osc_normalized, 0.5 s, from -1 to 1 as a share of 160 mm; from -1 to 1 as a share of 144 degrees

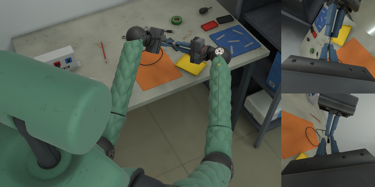R 962 39 179, 18 97 -17, 24 12 96, 16. L 964 86 179, 66 -47 -59, -67 -1 -75, 7. Camera -128 -294 1224, 57 28 -77, 40 -92 -4

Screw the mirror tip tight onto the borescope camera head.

[0.001, 0.003, 0.000, 0.020, 0.117, -0.020, 0.93, 0.000, 0.000, 0.000, 0.000, 0.000, 0.000, 1.00]
